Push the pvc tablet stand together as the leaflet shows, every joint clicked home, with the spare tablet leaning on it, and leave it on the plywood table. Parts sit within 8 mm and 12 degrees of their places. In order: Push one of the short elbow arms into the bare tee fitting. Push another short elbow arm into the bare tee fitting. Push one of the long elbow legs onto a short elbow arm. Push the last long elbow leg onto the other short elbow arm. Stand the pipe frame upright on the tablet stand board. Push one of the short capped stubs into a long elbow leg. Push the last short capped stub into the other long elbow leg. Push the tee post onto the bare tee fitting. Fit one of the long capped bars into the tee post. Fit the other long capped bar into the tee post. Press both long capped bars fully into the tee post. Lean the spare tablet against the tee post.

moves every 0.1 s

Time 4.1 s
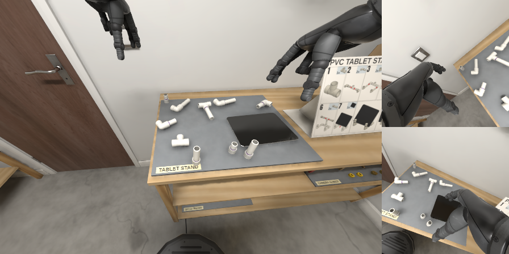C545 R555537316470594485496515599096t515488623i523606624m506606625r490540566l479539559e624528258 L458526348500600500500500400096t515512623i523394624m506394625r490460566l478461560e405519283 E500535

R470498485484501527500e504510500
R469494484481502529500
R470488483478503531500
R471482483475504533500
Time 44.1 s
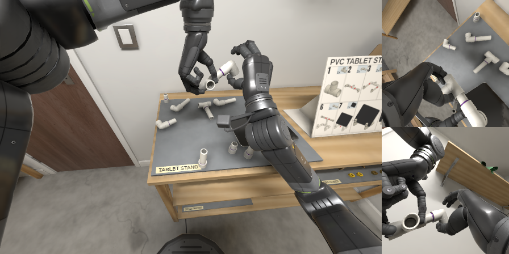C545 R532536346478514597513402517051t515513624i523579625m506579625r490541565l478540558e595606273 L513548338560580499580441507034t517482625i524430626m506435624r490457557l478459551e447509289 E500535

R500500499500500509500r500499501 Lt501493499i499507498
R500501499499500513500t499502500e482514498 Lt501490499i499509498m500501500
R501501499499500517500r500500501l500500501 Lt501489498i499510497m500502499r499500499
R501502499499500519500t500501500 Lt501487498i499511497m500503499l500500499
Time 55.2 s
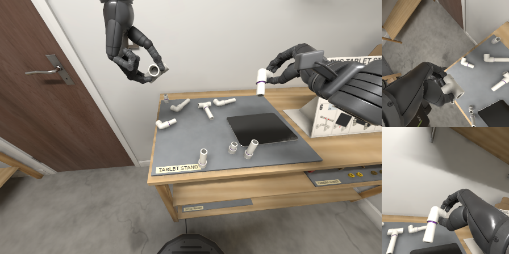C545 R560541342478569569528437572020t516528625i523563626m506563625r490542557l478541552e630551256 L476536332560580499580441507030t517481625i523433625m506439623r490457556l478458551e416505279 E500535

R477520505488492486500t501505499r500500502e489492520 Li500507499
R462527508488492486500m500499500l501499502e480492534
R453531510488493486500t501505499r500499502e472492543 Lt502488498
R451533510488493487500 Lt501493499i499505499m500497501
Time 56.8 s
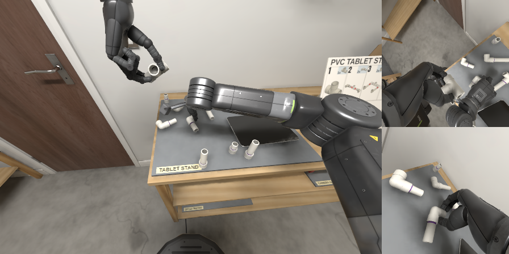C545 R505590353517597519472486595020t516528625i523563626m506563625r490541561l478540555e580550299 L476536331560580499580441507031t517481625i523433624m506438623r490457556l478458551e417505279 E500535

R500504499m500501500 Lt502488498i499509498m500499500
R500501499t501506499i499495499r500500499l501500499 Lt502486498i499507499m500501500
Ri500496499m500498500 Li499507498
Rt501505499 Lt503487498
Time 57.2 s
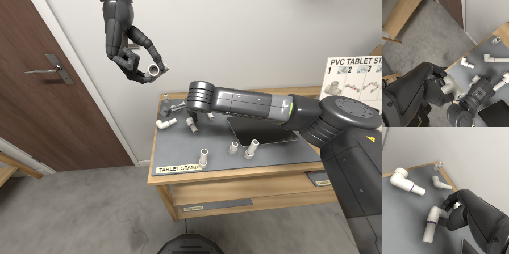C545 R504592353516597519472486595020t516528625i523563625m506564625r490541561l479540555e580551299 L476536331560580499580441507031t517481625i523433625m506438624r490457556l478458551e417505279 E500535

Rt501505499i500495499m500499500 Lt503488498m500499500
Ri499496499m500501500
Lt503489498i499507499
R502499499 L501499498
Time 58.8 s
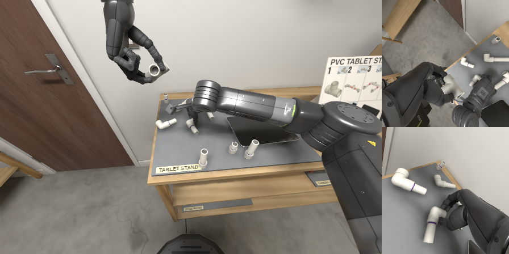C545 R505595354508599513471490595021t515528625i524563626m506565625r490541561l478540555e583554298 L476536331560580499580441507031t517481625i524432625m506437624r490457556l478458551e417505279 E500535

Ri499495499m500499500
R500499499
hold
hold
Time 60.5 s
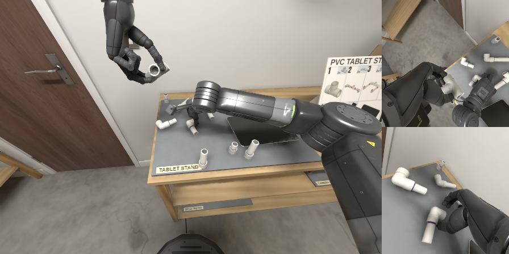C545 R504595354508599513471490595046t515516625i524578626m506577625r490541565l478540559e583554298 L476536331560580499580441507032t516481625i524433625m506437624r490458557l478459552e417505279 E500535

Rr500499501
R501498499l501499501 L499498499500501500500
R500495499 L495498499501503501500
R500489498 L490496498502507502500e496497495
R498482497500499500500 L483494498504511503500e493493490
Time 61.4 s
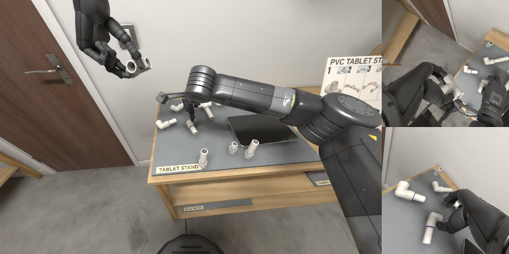C545 R499585352507599511477491597046t515516625i524578626m506577625r490540566l479539560e579549300 L463533331551586491582448477032t516481625i524433625m506437624r490458557l478459552e410503273 E500535

R459495494496516503500t500496500i500504500m500505500e451492509 L472492498506518506500t503489498m500501499r500499499l500499499
R453498493496518504500t500494500i500506500m500506500 L472491498506518506500t503487498i498510498m500502499
R452499493496519504500 L472491497507518506500t503488498
R454500493496518504500e441498500 L472491497507518506500i499509498
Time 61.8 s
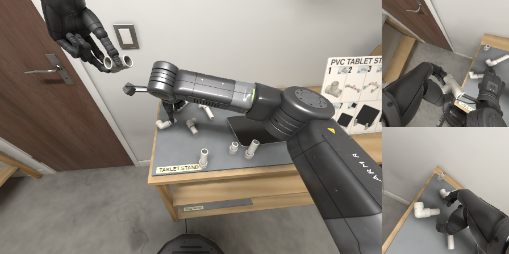C545 R481585349503600503502497600057t515511625i524583626m506583625r490540566l479539560e558547302 L451530330541590487577458453031t517481625i523433625m506438623r490457556l478458551e404504269 E500535

R461500493497515504500e451492496 L473493497507518506500t503486498i499509498
R473500495498511503500e465490495 L474495497506519506500
R485499497499507502500e478493496 L474499497506519506500m500501500
Re490497498 L474506497506518506500t502483497m500502499
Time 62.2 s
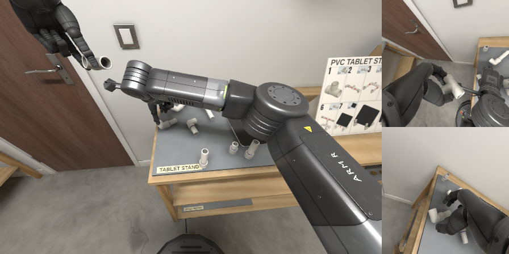C545 R471586348501600500515500599058t515510625i524583626m506583625r490540566l479539560e544544301 L440530329530594485565468431030t517481625i523433625m506439623r490457556l478458551e396507264 E500535

R499498499 L474512498507518506500t502486497i499508498m500501499
L473517497507518506500t502489498i499507498m500499500
R501499499 L473520496506518505500t502491499i499506499m500497502
L473520496506518505500t503490498i499508498m500498501
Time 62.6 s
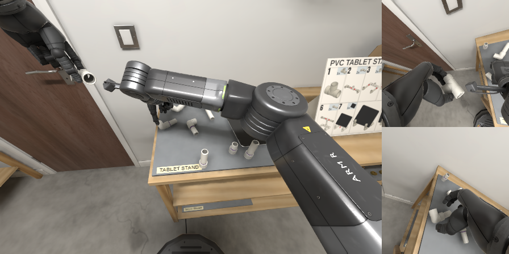C545 R470586348500600500515500599058t515510625i524583626m506583625r490540566l479539560e543544301 L428537329519597487547479414031t517480625i523432625m506438624r490457556l478458551e385515258 E500535

L474520497506518506500t502492499i499508499m500497501
L474520497507518506500t502491498i499507499m500499500
L474520496506518506500t502489498i499510498m500501500e479525479
L473520496506518505500t502487498m500502499e480526477
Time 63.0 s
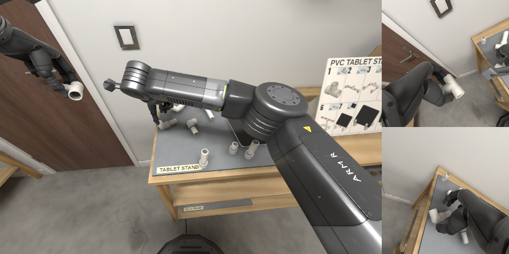C545 R471586348500600500515500599058t515510625i524583626m506583625r490540566l479539560e543544301 L417546328509599492525490404031t517481625i523432625m506437624r490457556l478458551e376525251 E500535

L473519496506518505500t502485498i499512497m500503499
L474518496506517505500t502487498m500501499
L479515497505514505500t503485497i498511497m500501499
L486511498504510503500i498509498m500501500
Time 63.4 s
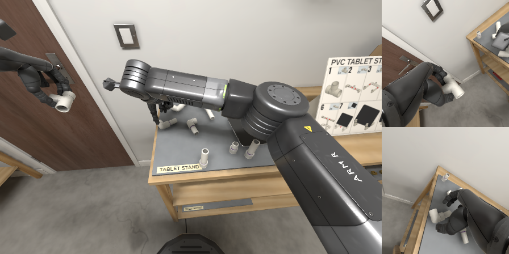C545 R471585348500600500515500599058t515510625i524583626m506583625r490540566l479539560e544544301 L407553327501600498504498400029t517480625i523433625m506439622r490457556l478458551e370535243 E500535

L492505498503506502500t503490498i499506499m500498501
L497501498t503489498
hold
Li499509498
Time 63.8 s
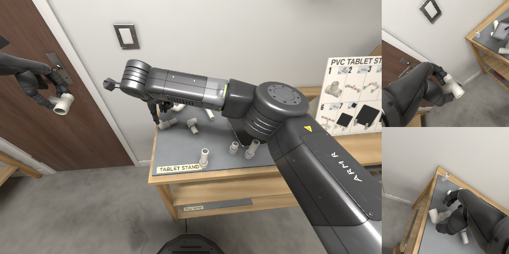C545 R471585348500600500515500599058t515510625i524583626m506583625r490540566l479539560e544544301 L405554327500600500501500400030t517480625i524432625m506438623r490457556l478458551e368538241 E500535

L501499499
Lt501493499i499506499m500498501
R501503499
R502509498500501500500 Lt501492499i499507499
R502515498 Lt502490499i499509498
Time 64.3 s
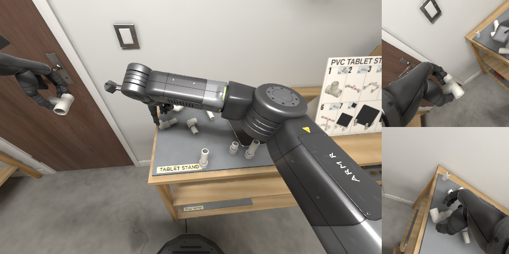C545 R471588348500600500516500599058t515510625i524583626m506583625r490540566l479539560e544545301 L405554327500600500501500400031t517481625i524433625m506437624r490457556l478458551e368538241 E500535

R502518498 Lt502488498m500501500
R501519499 Lm500502499
R501517499 Lt503488498
R501512499 Lt502491499i499506499m500499500
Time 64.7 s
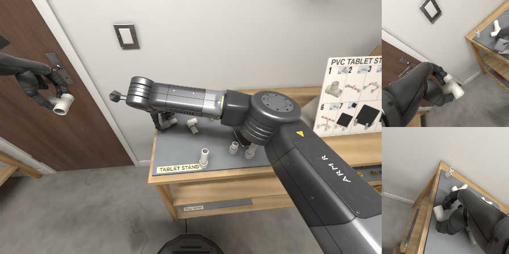C545 R471595348500600500516500599058t515510625i524583626m506583625r490540566l479539560e544549301 L405554327500600500501500400030t517481625i524433625m506438623r490457556l478458551e368538241 E500535

R501508499 Lt502493499i499505499m501497501
R501504499
Lt502492499i499506499l500501501
Lt502490498i499508498m500501500
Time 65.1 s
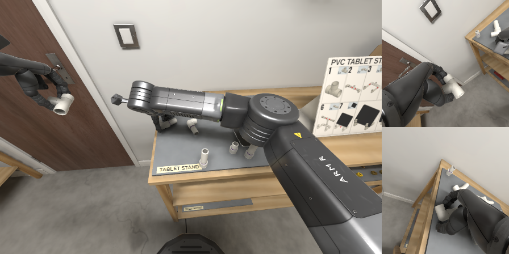C545 R471597348500600500516500599058t515510625i524583626m506583625r490540566l479539560e544551302 L405554327500600500501500400031t517481625i524433625m506437624r490457556l478458551e368538241 E500535

Rt500502500i500499500m500498500 Lt502488498i499509498
Rt500508500i500493500m500492500 Ll501499500
Rt500512500i500489500m500488500 Li498510498
Rt500511500i500488500m500488500 Lt503488498i498509498
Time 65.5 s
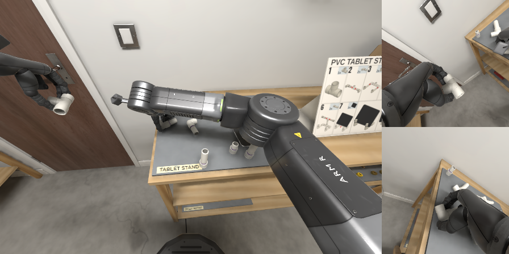C545 R471597348500600500516500599041t515519625i524575626m506574625r490540566l479539560e544551302 L405554327500600500501500400030t517481625i524433625m506438624r490457556l478458551e368538241 E500535

Rt500510500i500493500m500495500 Li498507498
Rt500506499i500497499m500499499
Rt502519495i499491498m499493497r500500498l500500498
Rt503531490i498485496m499486495r500500497 Li499510498
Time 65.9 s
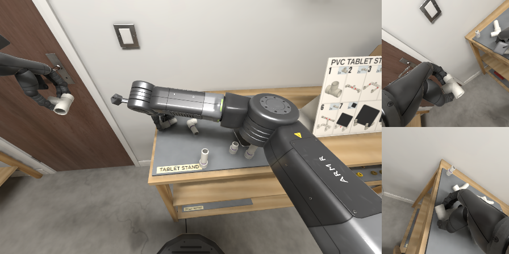C545 R471597348500600500516500599038t515521625i524574626m506573625r490540565l479539559e544551302 L405554327500600500501500400030t517480625i523432625m506438623r490457556l478458551e368538241 E500535

Rt503534488i498482495m499484494r500500497l501500497
Rt503534488i498480495m499482494r500500497
Rr500500497l501501497 Li499508498
R501496499i499481495r500500497
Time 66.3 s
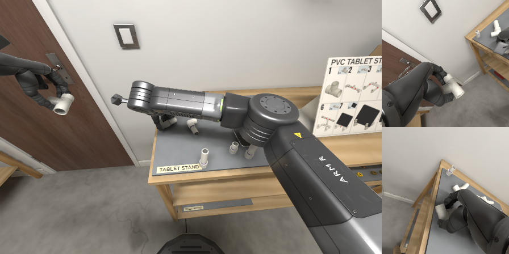C545 R471597348500600500516500599035t515522624i522572625m506571625r490540561l479540555e544551302 L405554327500600500501500400030t517480625i524432625m506438623r490457556l478458551e368538241 E500535

R501492499r500500497l500500498
R501485499r500501497l500500498e497491499
R501479499e498486498 Li498510498
R501475499
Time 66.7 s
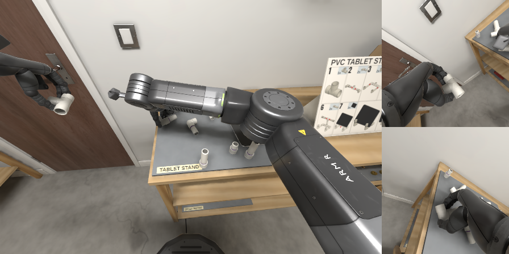C545 R471592348500600500516500599035t515522624i523572625m506571625r490541558l479540553e544548301 L405554327500600500501500400030t517480625i524432625m506438623r490457556l478458551e368538241 E500535

R501476498r500501498l500501498
R501481499 Li499508498
R501487499
R502493499r499502499l500501499
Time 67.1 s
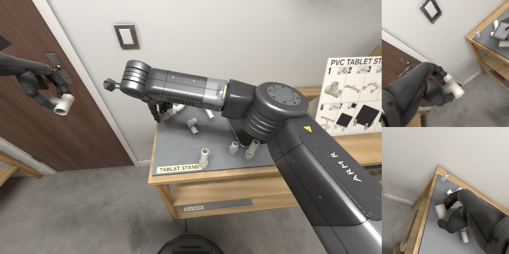C545 R471585348500600500516500599035t515522624i523572625m506571625r490541556l478541551e544544301 L405554327500600500501500400030t517480625i524432625m506438623r490457556l478458551e368538241 E500535

hold
R501498499 Li499510498
hold
hold
R504496498500498499500 Lt501493499i499505499m500498500
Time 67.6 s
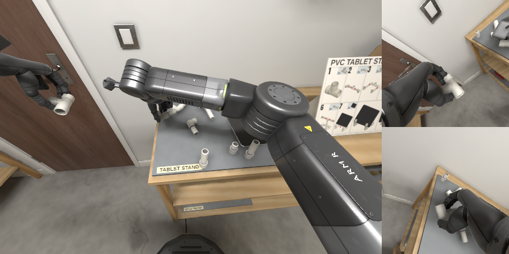C545 R471585348501600500516500599035t515522624i523572625m506571625r490543556l478542551e543544301 L405554327500600500501500400030t517480625i524432625m506438624r490457556l478458551e368538241 E500535

R508493498500496497500
R514487497499492494500 Lm500497501
R518482495498488492500 Lt502491499i498509498m500499501
R522478494498485490500e516475497 Lt502489498i498510498m500501500
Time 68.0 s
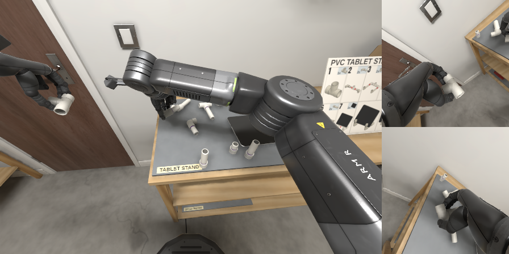C545 R477580346509600499504501600035t515522624i523572625m506571625r490543556l478542551e547541301 L405554327500600500501500400031t517481625i523432625m506437624r490457556l478458551e368538241 E500535

R524478494497484489500e518471495 Lt502487498i498512497m500503499
R525477494497484488500
R525477494497484488500 Li499510498m500501500
R525476494498484488500 Lt503487498i499507499
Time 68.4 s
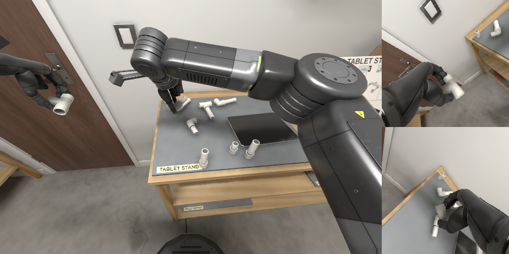C545 R487571344526597499482505598035t515522624i523572625m506571625r490543556l478542551e555531299 L405554327500600500501500400029t516480625i523433625m506439623r490457556l478458551e368538241 E500535

R525477494498484488500
R524477493498483488500 Lt503489498m500499500
R524477493497483488500 L502498499i499507498m500498500
R525477493497484488500 L506498499499498499500t503490499m500497501
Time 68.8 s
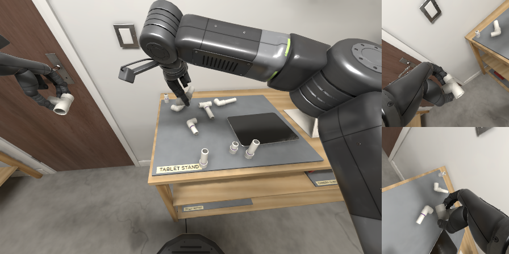C545 R497562342541591504461513591035t515522624i523572625m506571625r490543556l478542551e561526297 L405554327500600500501500400030t517480625i523432625m506438623r490457556l478458551e368538241 E500535

R525478493497484488500 L513496500497496498500i499506498
R525477493498484488500 L524494501495492497500t502490498i499510498m500499501
R526478493498484489500 L534491502494489496500
R526478493497484489500e515487492 L541490502493486495500e517473524
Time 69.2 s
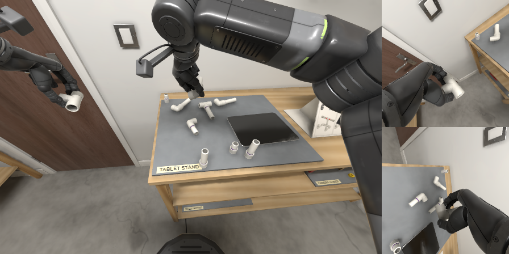C545 R507553340553584512445524580035t515522624i523572625m506571625r490543556l478542551e568522295 L415552328506600494513493401030t517480625i524432625m506437624r490457556l478458551e371533246 E500535

R526478493497484488500t502533488 L545489502492484494500e521469525
R525477493498484488500 L545488501491483493500
R524478493498484488500i500483495 L545488501491484493500t503487498i498511497m500501499
R523479493498484488500 L545489502491484494500t503485497i498512497m500502499
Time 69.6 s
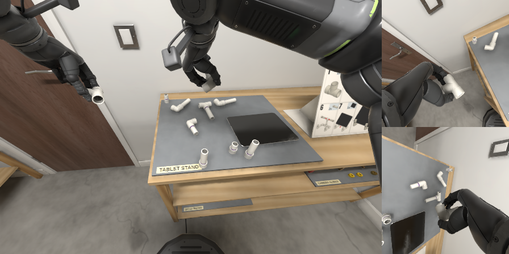C545 R517545338563575523434536565035t514521624i523572625m507571625r490543556l478542551e574517291 L433548328517597484533479408030t517480625i523433625m506438623r490457556l478458551e380522257 E500535

R520480492497484488500 L546489502492484494500t503484497m500503499
R515482492497484488500t504534488i499484496 L546490502492483493500t503483496i498512496e531478523
R510484492497484489500 L545490501492484493500t503482496i499511497m500503499e532479521
R506487492498484489500 L544489501491484494500m500502500e534481521
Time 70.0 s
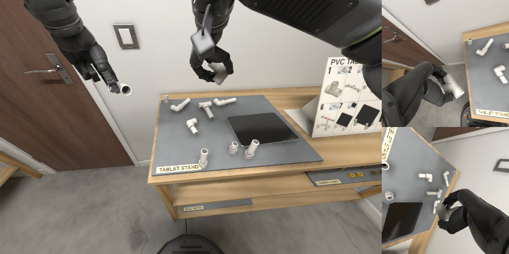C545 R522538336567565535428550548035t513521624i523572625m507571625r490543556l478542551e578515289 L451544329530593478550465421027t517480624i523434624m506441622r490457556l478458551e392513266 E500535

R505487492498484488500 L545489501491484494500e535484521
R504488492498484488500e500490493 L546490501492484493500t503484497e535486520
R504488492497484488500t505534488e501484489 L546490501492484493500
R504488492498484489500e502485489 L544489501492484493500t503486498i498510498m500499500
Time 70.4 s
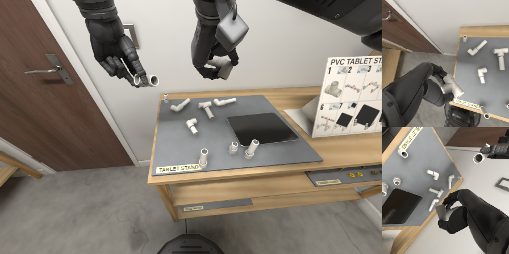C545 R523533334568555548428563530035t514521624i523572625m507571625r490543556l478542551e578510286 L470541330543587476563452439027t517480624i524434624m506442623r490457556l478458551e406507274 E500535

R504488492498484489500 L544489501491483493500t503487498
R505488493498484489500 L544490501492484494500t503488498i498509498m500498500
R505488493497484488500 L543490500492485494500i499508499
R505488492497484488500e502488490 L539489499494488495500m501497501
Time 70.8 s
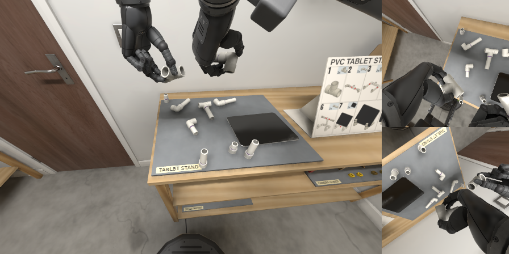C545 R525528332564546561435575511035t514521624i523572625m507571625r490543556l478542551e579507283 L487536331555580477569440459028t517480625i523433625m506441623r490457556l478458551e420504279 E500535

R504488492498484488500e503485487 L532489498496492496500
R504487492498484489500 L521490497498496498500t503489498i499508498
R504488492497484489500 L512493497499498499500t502489498m500498501
R504487493497484488500 L505496499t502491499i499506499m500497501
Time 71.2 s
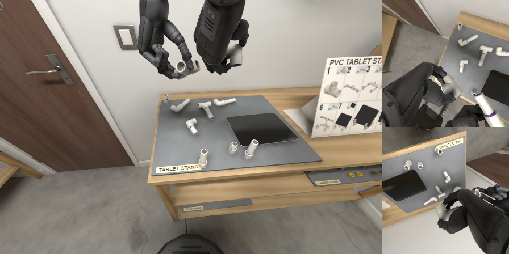C545 R526524330555539574447584495035t514521624i523572625m507571625r490543556l478542551e580503280 L495534330558578478570438465028t517480625i524433625m506440623r490457556l478458551e428503282 E500535

R504487493498484488500 Lt501492499m500496502
R504487492498484488500e504489488 Lm500497501l500501500
R504488492498485489500t505534488e505487485 Lt502492499
R502489493498486490500e503491489 Lr500501501
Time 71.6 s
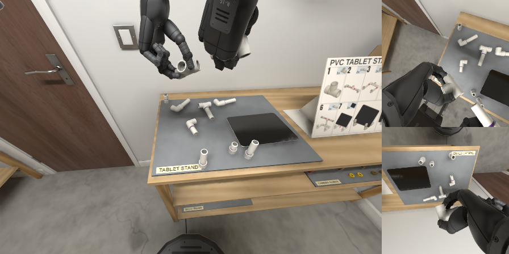C545 R527519328544533583463591483035t515521624i523572625m507571625r490543556l478542551e582500275 L495533330559578478570438465029t516480625i524432625m506438623r490457556l478459551e429503282 E500535

R499492495498487490500 Li499506499
R494499498498491493500
R489504500499494496500
R488506500
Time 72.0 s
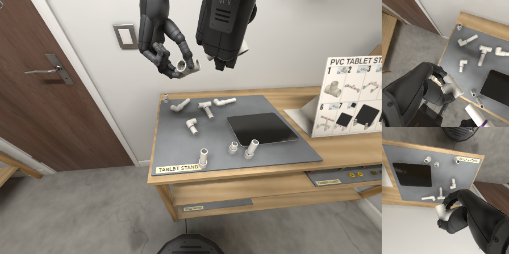C545 R524519327536532588474594477035t515521624i523572625m507571625r490543556l478542551e581499275 L495533330559578478570438465029t516480625i524432625m506438623r490458557l478459551e429503281 E500535

R490504500
R494502499
R498500499
hold
hold
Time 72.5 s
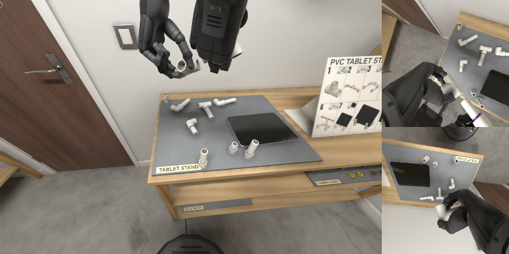C545 R522520328536532588474594477035t515521624i523572625m507571625r490543556l478542551e579499276 L495533330559578478570438465029t516480625i524432625m506438623r490458557l478459551e429503281 E500535

R500500498500502501500
R499502496499505503500
R497505494498509506500
R496506494497512508500
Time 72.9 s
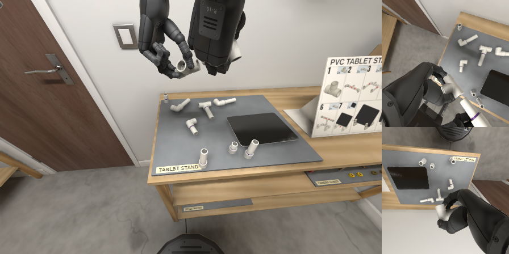C545 R522521327540534585469592478035t515521624i523572625m507571625r490543556l478542551e578499276 L495533330559578478570438465029t516480625i524432625m506438623r490458557l478459551e429503281 E500535

R496505494497511508500
R497503495498508506500
hold
R500500498
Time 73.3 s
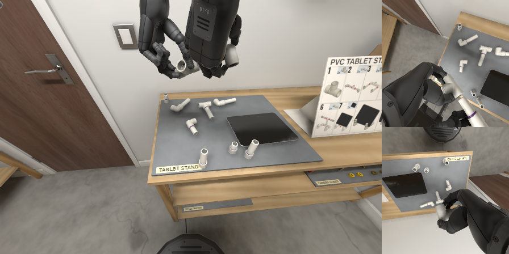C545 R521523325547540579459589479035t515521624i523572625m507571625r490543556l478542551e577499277 L495533330559578478570438465029t516480625i524432625m506438623r490458557l478459551e429503281 E500535

hold
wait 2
R499499499500501500500
R498500499
R497500499
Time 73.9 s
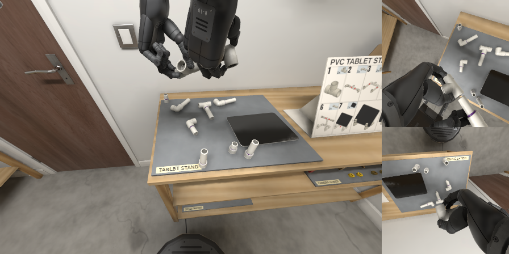C545 R520524325547540578459589479035t515521624i523572625m507571625r490543556l478542551e577499277 L495533330559578478570438465029t516480625i524432625m506438623r490458557l478459551e429503281 E500535

R496501500500501500500
R496501500
R496501500
R495501500
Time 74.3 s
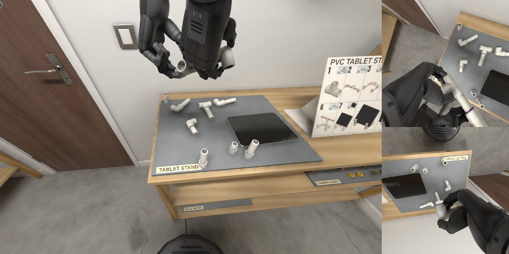C545 R519524325548540578458589480035t515521624i523572625m507571625r490543556l478542551e575499278 L495533330559578478570438465029t516480625i524432625m506438623r490458557l478459551e429503281 E500535

R495502500
R496502500
R497501500
hold
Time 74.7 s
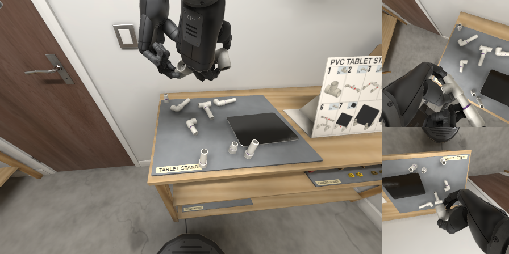C545 R517525326548540578458589480035t515521624i523572625m507571625r490543556l478542551e574500279 L495533330559578478570438465029t516480625i524432625m506438623r490458557l478459551e429503281 E500535

hold
hold
R499498499495502501500e495499500
R498497500491504502500
R497498501492503502500
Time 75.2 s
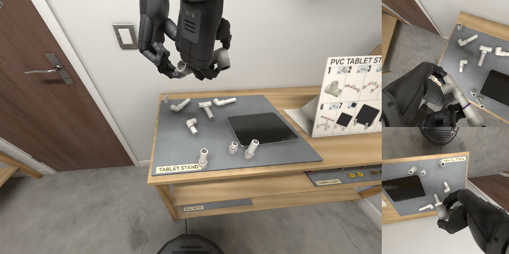C545 R517525326550546574457587476035t515521624i523572625m507571625r490543556l478542551e572499279 L495533330559578478570438465029t516480625i524432625m506438623r490458557l478459551e429503281 E500535

R497500500
R497501500 L501498498
R497500499 L502498498
R497500500 L503497498
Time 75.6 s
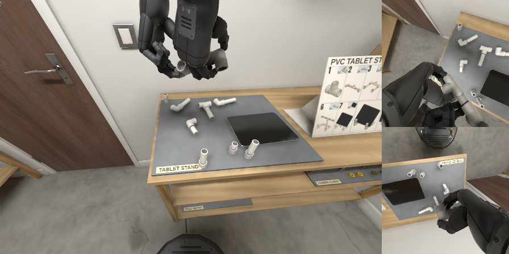C545 R516526326550548572456586473035t516521624i523572625m507571625r490543556l478542551e570500279 L495533330559578478570438465029t516479625i524432625m506438624r490458557l478459551e429502281 E500535

R496501500 L504497498t504491498m500501500
Lt504491498i499508499r500499499
Lt504491498m500502499
Li498511498
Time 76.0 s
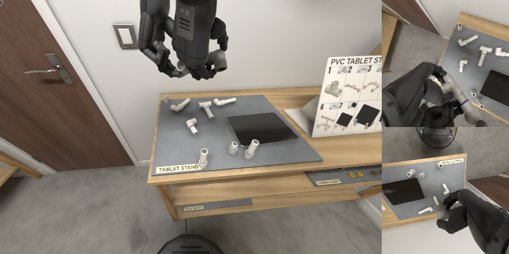C545 R515526326550548572456586473035t517520624i524571625m507570625r490543556l478542551e569500280 L496533330558578478570438466028t517477624i524430625m506439623r490457556l478459551e429502281 E500535

Rt501534489i499485497 Ll500499500
hold
Lt504489498m500500501
R497500499t500533490i500486497m498486495 L504498497i499512498
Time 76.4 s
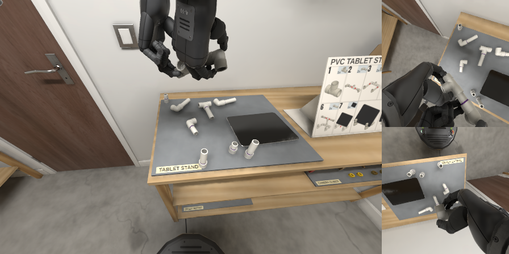C545 R515526326550548572456586473035t517520625i524571625m507570625r490543556l478542551e569500280 L496533330558578478570438466027t517477624i523430625m506439623r490457556l478458551e429502281 E500535

R496500499t500532490i500487497
R496501499t499531490i500488497m498487495 L505497497t504490498
R495501499t499531491 L506497497t504492498i499512498
R494501500i499489498m499488496 L508497496t503493499i499511499
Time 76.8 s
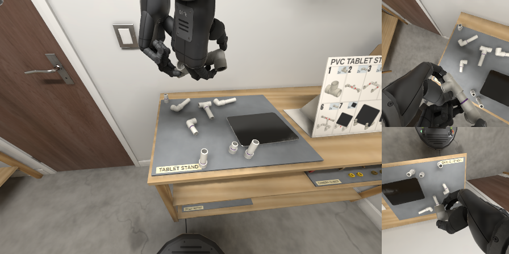C545 R515526327551548572456586473036t517518625i524570625m506569625r490543556l478542551e569500280 L496532330558578478571438466027t517475624i524428625m506439624r490457556l478458551e430502281 E500535

R494501500 L508497496t503494499m500499500
R494501499
Rt499531491i500492498m499489496 Lt503496499i499512499m500497501
Rt499530491m499490496 Lt502497499m500499500
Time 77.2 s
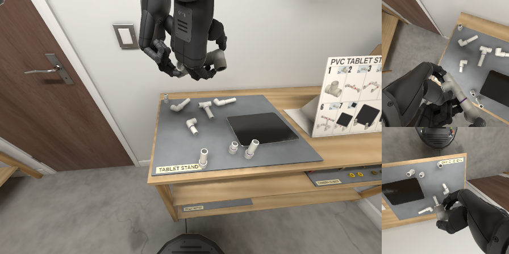C545 R515527327551548572456586473036t517518625i525569625m507569625r490543556l478542550e569500280 L496532330558578479571438466027t516474624i524427625m506437624r490457556l478458551e430502281 E500535

R496500499t498530492i500493498 L506498496t502498500i499512499
R498499498t498529492 L504499497
R500498497t498531491m498490496 L501501497t503497499
R502497497500500500500t499533490i499491498 L499502498
